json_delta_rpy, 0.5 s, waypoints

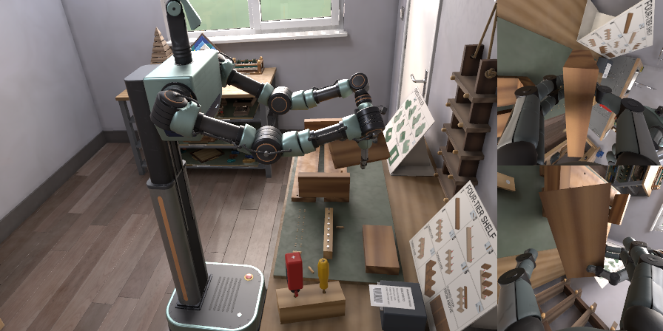R 656 -28 1112, -9 69 -72, -22 69 69, 126, tips 0 -74 145, 12 71 147, -12 71 147. L 712 57 1084, 20 -68 -71, 24 -67 71, 26, tips 0 21 145, 12 -22 146, -12 -22 147. Base. Camera 571 -1280 1784, -21 84 -51, 98 19 -10

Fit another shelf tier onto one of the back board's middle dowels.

{"right": {"position": {"x": -0.1, "y": -5.8, "z": 6.7}, "rotation": {"roll": -0.1, "pitch": 0.1, "yaw": 0.0}, "thumb": {"thumb_x": 0.0, "thumb_y": 2.1, "thumb_z": 0.7}, "index": {"index_x": 0.0, "index_y": -0.4, "index_z": 0.1}, "middle": {"middle_x": 0.0, "middle_y": -0.4, "middle_z": 0.1}}, "left": {"position": {"x": -79.2, "y": 181.5, "z": -67.1}, "rotation": {"roll": 21.9, "pitch": 6.6, "yaw": -8.4}, "grip": 0.09, "thumb": {"thumb_x": 0.0, "thumb_y": -33.4, "thumb_z": -18.6}, "index": {"index_x": 0.0, "index_y": 26.2, "index_z": -11.3}, "middle": {"middle_x": 0.0, "middle_y": 27.7, "middle_z": -11.7}}}
